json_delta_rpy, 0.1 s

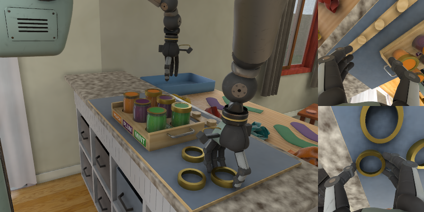R 427 -390 31, 0 1 -100, 14 99 1, 66, tips 0 -43 145, 23 35 146, 0 41 147, -23 34 146. L 620 147 164, 0 0 -100, -72 -70 0, 86, tips 0 53 145, 23 -51 146, 0 -51 147, -23 -51 146. Camera -21 -736 399, 52 78 -34, 84 -54 4

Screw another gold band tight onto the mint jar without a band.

{"right": {"position": {"x": 0.4, "y": 1.0, "z": 6.0}, "grip": 0.40}, "left": {"grip": 0.69}}
